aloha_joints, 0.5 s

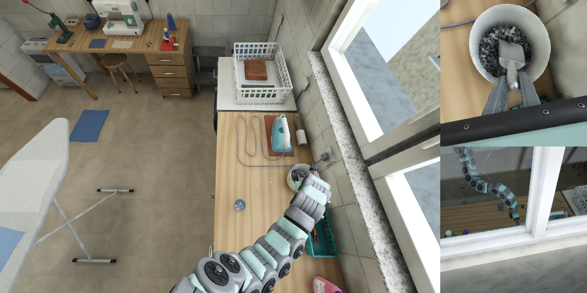R joints -2 8 19 19 29 -27 143, 685 -219 114, 35 -15 -92, 45 -84 31, 21. Torso joints 525. Base. Camera 274 34 973, 39 24 -89, 53 -85 0
[-0.030, 0.136, 0.336, 0.339, 0.510, -0.476, 2.498, 0.19, 0.525, 0.000, 0.000, 0.000]

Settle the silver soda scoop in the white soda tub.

[0.167, 0.077, 0.320, 0.394, 0.675, -0.402, 2.539, 0.00, 0.526, 0.000, 0.000, 0.000]
